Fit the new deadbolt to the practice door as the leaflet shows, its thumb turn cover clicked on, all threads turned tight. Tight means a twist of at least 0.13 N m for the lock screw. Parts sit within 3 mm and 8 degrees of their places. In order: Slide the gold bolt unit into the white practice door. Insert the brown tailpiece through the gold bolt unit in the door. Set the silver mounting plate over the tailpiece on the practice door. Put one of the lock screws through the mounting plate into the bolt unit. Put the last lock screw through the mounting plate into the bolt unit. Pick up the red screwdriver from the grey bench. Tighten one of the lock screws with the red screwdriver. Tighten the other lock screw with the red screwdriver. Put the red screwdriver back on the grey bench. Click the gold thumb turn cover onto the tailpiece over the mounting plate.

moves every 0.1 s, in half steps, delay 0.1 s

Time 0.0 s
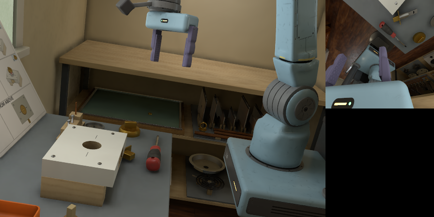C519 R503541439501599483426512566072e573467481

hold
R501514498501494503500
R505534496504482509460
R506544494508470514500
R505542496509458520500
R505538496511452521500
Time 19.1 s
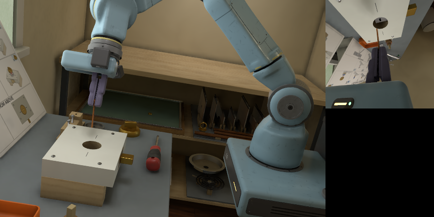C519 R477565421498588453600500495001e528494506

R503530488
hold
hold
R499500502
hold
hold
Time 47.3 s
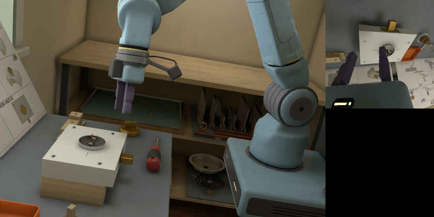C519 R492569430501597477529478407048e550477480

R521508515509558489500
R521510515509560489500
R520510513509558489500
R518512513508558491500
R518514513508560491500
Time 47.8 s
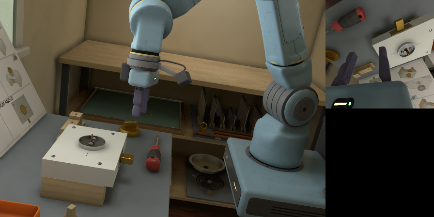C519 R498571434501599485473486405048e556475476

R518514513508560491500
R516516512509560494500
R517518510508560495500
R515520509508560495500
R513520510509560496500
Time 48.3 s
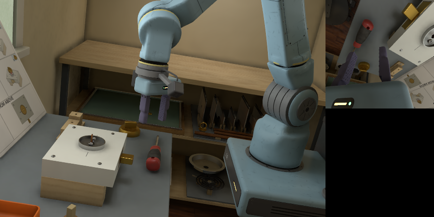C519 R502575437500600492425495434048e559474471

R513522510509560496500
R511522509508560498500
R509526508507560500500
R509532508507560500500
R507540507507550500500
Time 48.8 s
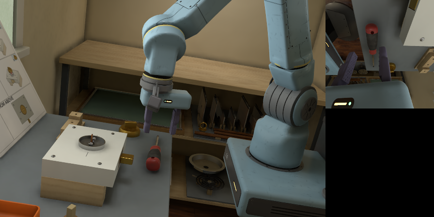C519 R505582440500600500401500485048e561475465

R506544506504536500500e483516478
R502528504502518501500e486510492
R501508503
hold
hold
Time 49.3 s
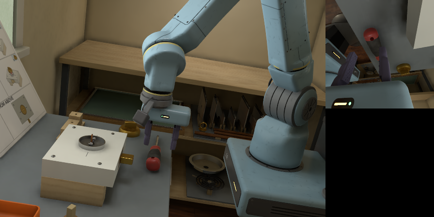C519 R506589441500600503400500508048e558478460

R497518501
R493538503501498498500
R493544503
R497540501500498500500
R500538500
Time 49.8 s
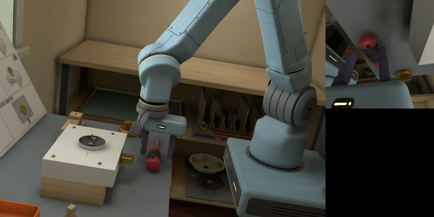C519 R505596441501600504400500507048e554481458

R499534502500500500460
R502520501500500500460
R506506501500500500460
R504500500500500500465
hold
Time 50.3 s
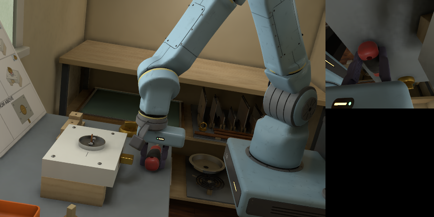C519 R506602442501600504400500506033e550484456

hold
R503470499500496500500
R507442497499490497500
R518434494497474489500
R527440491496456483500
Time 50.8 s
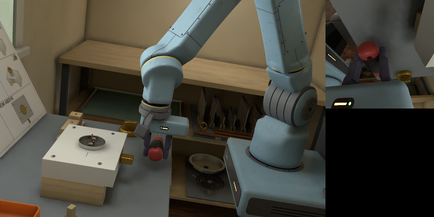C519 R507594441502600503400502500032e554481458

R535448489495448481500
R541460487494446480500
R542468486491446480500
R544472485488446481500
R548474483486446480500
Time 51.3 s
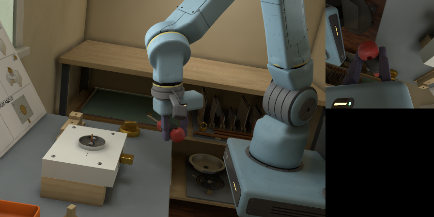C519 R518582438519598501414517452032e558476467

R546476482485446479500
R546478482482448480500
R546480482481450481500
R548480480478448482500
R546478479478450482500
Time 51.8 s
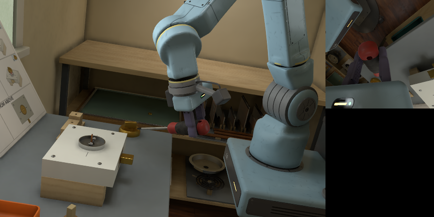C519 R531576432537593499452518414032e560474471

R541472476477450481500
R527466475475452483500
R494462482478464486500
R464462490485476491500
R455468496493488500500
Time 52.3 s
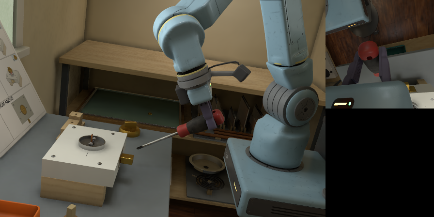C519 R537568427550587498490503401032e558474473

R461474499499498513500
R458470503501500529500
R449462504503500542500
R440458503501500548500
R437460504502500550500
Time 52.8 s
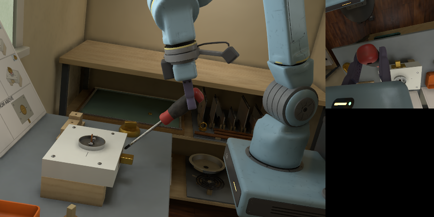C519 R523558427531595499495500400032e561473474

R434466504502500550500
R434470504502500550500
R439476505502502546500
R449482504502502539500
R473484502500500526500
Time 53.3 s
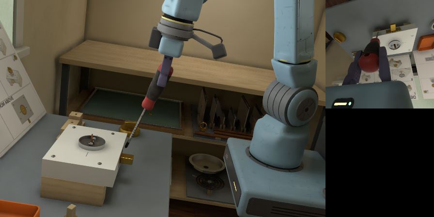C519 R506550428488599501495500400032e570469476

R496486500501500514500
R506492499501500510500
hold
hold
R497498501
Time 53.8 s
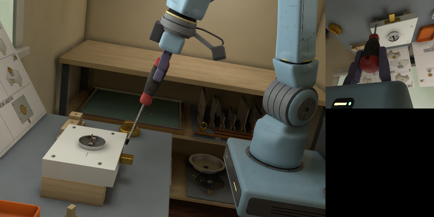C519 R504548428479598501495500400031e573468477

R497494501500498500500
R497470501502488501500
R498446499506476501500
R495436497510458499500
R492442498512444496500
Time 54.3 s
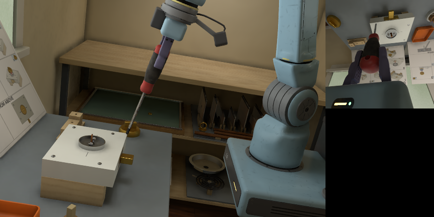C519 R504540428479598501508503400031e575468478

R489450498512438496500
R490454496514434497500
R489458495514434497500
R487458494512434496500
R483460494512434496500
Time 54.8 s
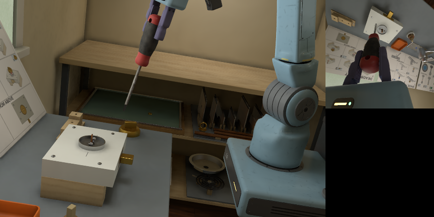C519 R501527427483598501563512423031e573468478

R481462493510432495500
R477464491510434495500
R475464492509434496500
R470470488509434496500
R467476489509434496500
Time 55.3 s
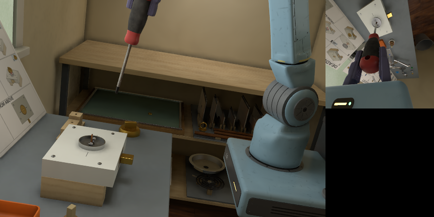C519 R495516425487599501596513476031e566471476

R462486486509432496500
R459496487508432495500
R459510487508426495500
R461526488508422495500
R470540488509418494500
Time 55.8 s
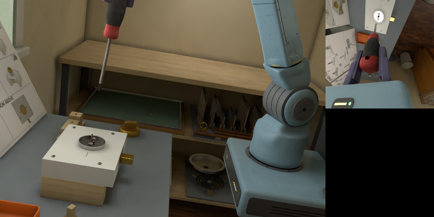C519 R484516421490600501590508543031e552477472

R473550490509414494500
R479562492506416494500
R487568494503424495500e467518515
R492570498502446497500
R496562500501472498500
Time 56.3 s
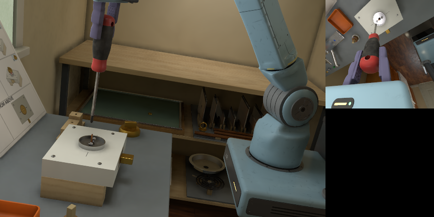C519 R478532419495600502537500593031e542483473

R500534500500490500500
R502510501
hold
hold
R499504497501500498500
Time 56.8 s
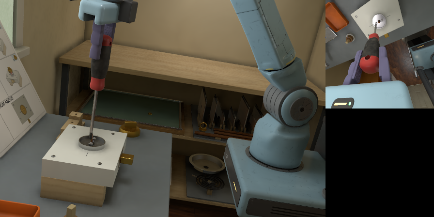C519 R478538419495600502530500595031e540484474

R498508496500502496500
R498508496
R500506500
R500508500
R500510500500506500500
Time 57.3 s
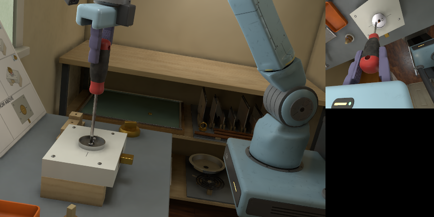C519 R478540419497600502531499595031e539486474

R504508498500542500500
R510506495500580500500
R511506490500600500500
R509506489500608500500
R507506488498610499500
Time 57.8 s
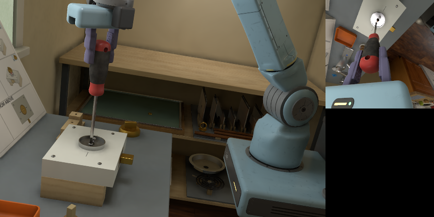C519 R480541417499600504580499561031e541485471

R506506487498606499500
R502506485500606500500
R499506483501608498500
R495506485498608499500
R494506487498608499500
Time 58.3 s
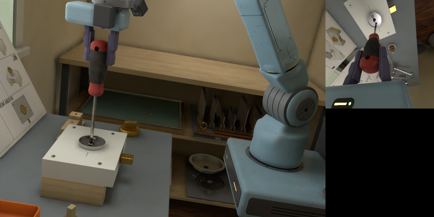C519 R481541414502600504594499465031e543486465

R491506488500608500500
R490506489500606500500
R488506493500606500500
R484506495500610500500
R485506498500606500500
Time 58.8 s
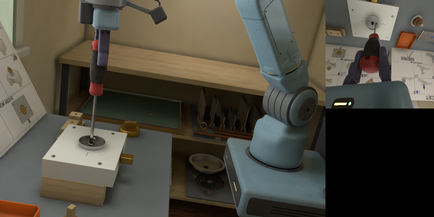C519 R478541411504600500520499402031e543487459

R486506501500606500500
R486506503500608500500
R485506505501610498500
R488506509500608500500
R491506511500608500500
